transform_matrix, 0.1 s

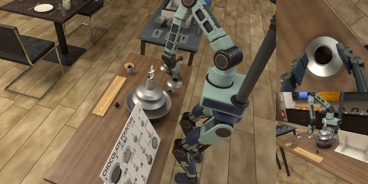R 294 -222 768, -19 -46 -87, -93 37 0, 66. Base. Camera 166 1033 1777, 22 -69 -69, -94 -34 4
matrix: -0.322 -0.927 -0.189 0.294 -0.805 0.374 -0.461 -0.222 0.499 0.003 -0.867 0.768; gripper: 0.066
base: 0.000 0.000 0.000

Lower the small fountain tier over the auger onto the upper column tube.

matrix: -0.323 -0.928 -0.188 0.293 -0.805 0.373 -0.462 -0.225 0.499 0.002 -0.867 0.757
